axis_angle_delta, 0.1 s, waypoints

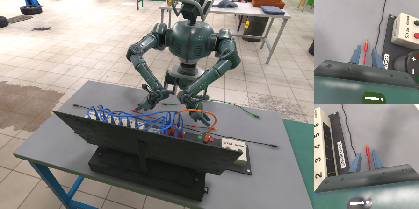R 513 -218 54, -10 -71 -70, -99 13 1, 32. L 523 194 54, -5 70 -71, 100 8 0, 32. Base. Camera 1279 110 779, -73 -20 -65, -27 96 1

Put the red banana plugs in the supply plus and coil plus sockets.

right position: -0.1 -1.6 -1.5; rotation: 0.65 -0.19 -0.74 0.7
left position: 0.1 1.6 -1.5; rotation: -0.87 -0.23 0.43 0.7
base: 0.0 0.0 0.0
